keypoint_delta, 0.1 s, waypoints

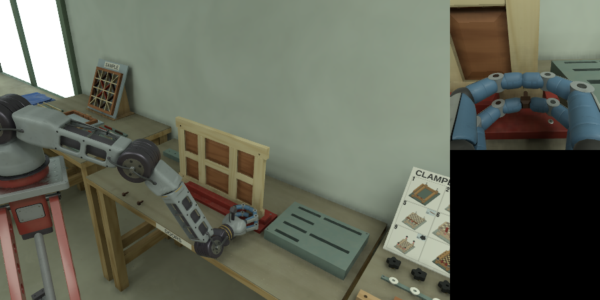R 114 810 1060, 64 0 77, 77 0 -64, 0, tips 19 -8 128, 18 3 127, -18 12 130, -18 -12 130. Base. Camera 872, 0 45 89, 100 -1 0

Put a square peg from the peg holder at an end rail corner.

R506498510496500503504500497t499497502i500502502m500498499r500503499 B500500500
